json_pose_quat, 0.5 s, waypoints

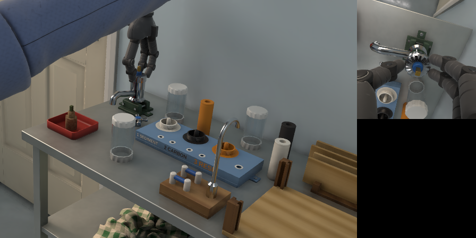R 892 18 940, 0 0 -100, 99 17 0, 43, tips 0 -33 176, 15 32 178, -15 33 178. Camera -181 -831 1425, 77 49 -42, 58 -81 11
{"arm": {"position": [0.892, 0.018, 0.940], "rotation": [0.001, -0.645, -0.764, -0.001], "gripper": 0.043, "thumb": [0.000, -0.033, 0.176], "index": [0.015, 0.032, 0.178], "middle": [-0.015, 0.033, 0.178]}}

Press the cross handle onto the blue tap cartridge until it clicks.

{"arm": {"position": [0.883, 0.010, 1.013], "rotation": [0.000, -0.598, -0.802, -0.001], "gripper": 0.051, "thumb": [0.000, -0.037, 0.176], "index": [0.015, 0.036, 0.178], "middle": [-0.015, 0.036, 0.178]}}
